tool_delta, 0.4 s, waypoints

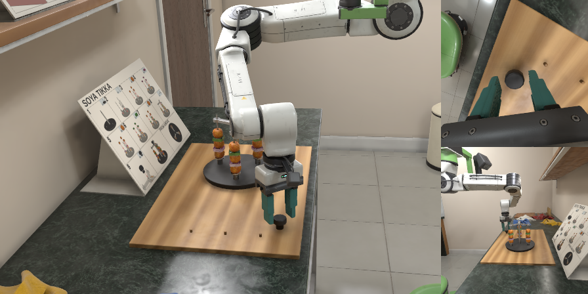R 96 624 1017, 0 100 0, -91 0 -41, 46. Base. Camera 1494, -2 41 91, 100 6 0

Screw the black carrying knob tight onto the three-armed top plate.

R501500512500500500460 B500500500
